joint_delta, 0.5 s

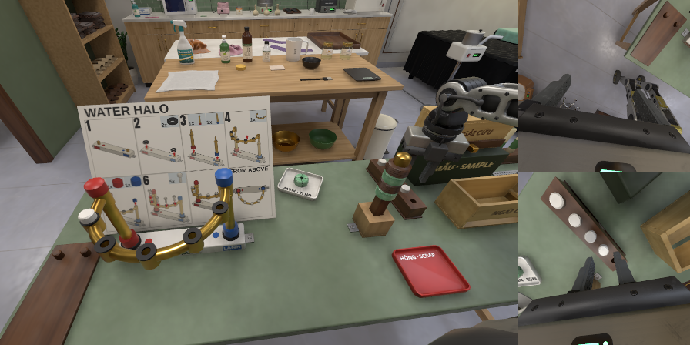R joints 100 85 -113 80 -86 77 -145, 374 -564 946, 0 0 -100, -66 -75 0, 34. L joints 7 112 2 102 114 -93 12, 341 455 1150, 0 0 -100, 0 -100 0, 110. Torso joints 464. Base. Head -23 41. Camera 117 -33 1345, 69 -29 -66, -39 -92 0

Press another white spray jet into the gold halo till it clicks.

R464485487485513453496500 L499500500500500500500500 B500500500 E501500
